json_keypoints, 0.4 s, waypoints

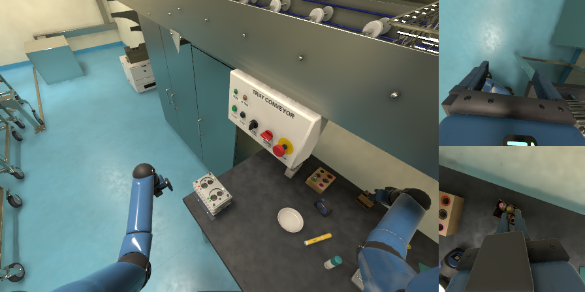R 515 -698 80, 47 -21 -86, -41 -91 0, 16. L 559 275 47, 15 -2 -99, 58 -81 11, 94. Base. Camera 110 0 859, 68 0 -73, 0 -100 0
{"right": {"points": [459.5, -673.4, 183.1, 522.8, -681.8, 79.8, 508.0, -714.5, 79.7]}, "left": {"points": [541.3, 277.8, 165.7, 592.3, 228.9, 53.2, 526.4, 321.2, 41.1]}, "base": [0.0, 0.0, 0.000]}

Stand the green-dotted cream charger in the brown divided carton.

{"right": {"points": [462.7, -669.6, 198.7, 525.1, -677.8, 94.9, 510.3, -710.6, 94.9]}, "left": {"points": [541.2, 277.8, 165.7, 592.2, 229.0, 53.2, 526.4, 321.2, 41.0]}, "base": [0.0, 0.1, 0.000]}
